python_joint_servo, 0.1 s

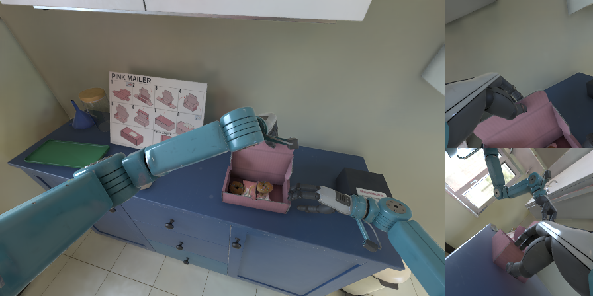R joints 27 34 -24 73 125 -67 -97, 478 -158 851, 16 72 -68, 14 66 73, 41, tips 15 19 124, 21 74 125, 4 76 125. L joints 66 11 -63 99 19 -76 74, 565 -60 1002, 22 -35 -91, -97 4 -25, 0, tips 15 -42 124, 21 -53 125, 1 -52 125. Torso joints 302. Base. Head 10 44. Camera 150 14 1362, 71 13 -69, 18 -98 0
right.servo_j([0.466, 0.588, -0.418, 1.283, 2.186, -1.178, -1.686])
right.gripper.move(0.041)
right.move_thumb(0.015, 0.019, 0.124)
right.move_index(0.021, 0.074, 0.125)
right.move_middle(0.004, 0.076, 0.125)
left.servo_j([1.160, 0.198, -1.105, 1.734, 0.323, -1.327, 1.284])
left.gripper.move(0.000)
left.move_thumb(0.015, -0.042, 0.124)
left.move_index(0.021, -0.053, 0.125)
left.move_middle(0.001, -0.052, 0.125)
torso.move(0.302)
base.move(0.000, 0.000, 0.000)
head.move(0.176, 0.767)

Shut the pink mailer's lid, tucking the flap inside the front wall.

right.servo_j([0.470, 0.586, -0.429, 1.272, 2.169, -1.171, -1.681])
right.gripper.move(0.026)
right.move_index(0.021, 0.071, 0.125)
right.move_middle(0.003, 0.067, 0.124)
left.servo_j([1.073, 0.243, -1.178, 1.835, 0.021, -1.240, 1.367])
left.move_thumb(0.020, -0.079, 0.102)
left.move_index(0.019, -0.028, 0.111)
left.move_middle(0.005, -0.039, 0.118)
